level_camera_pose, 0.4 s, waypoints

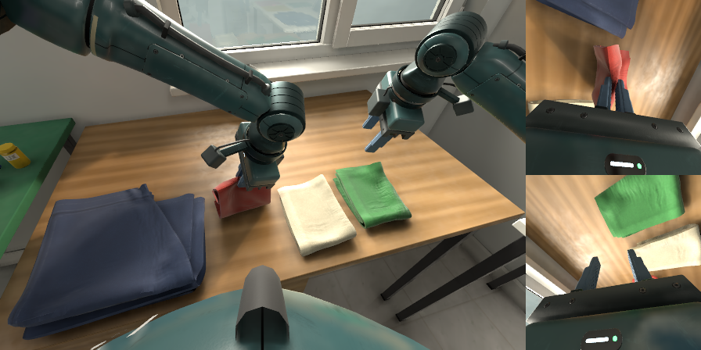R 231 290 401, -6 94 35, -10 34 -94, 50. L -42 346 327, -32 90 28, -23 -36 90, 9. Base. Head 0 46. Camera 1229, 0 72 70, 100 0 0
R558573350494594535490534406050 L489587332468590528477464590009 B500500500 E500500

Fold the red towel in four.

L492594324465585539478452585006
